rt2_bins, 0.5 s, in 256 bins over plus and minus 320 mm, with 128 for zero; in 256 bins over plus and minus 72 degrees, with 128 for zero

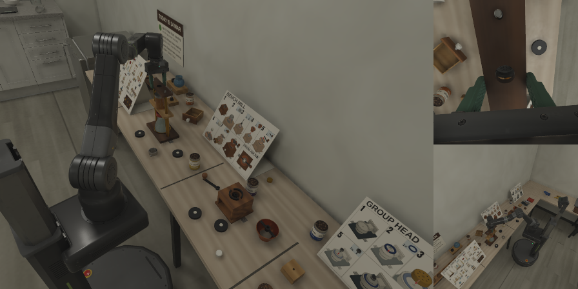R 579 419 299, 0 0 -100, -99 16 0, 57. Base. Camera -97 -709 982, 55 54 -64, 74 -67 7

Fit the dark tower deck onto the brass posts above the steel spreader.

0 128 128 128 128 128 128 78 128 128 128
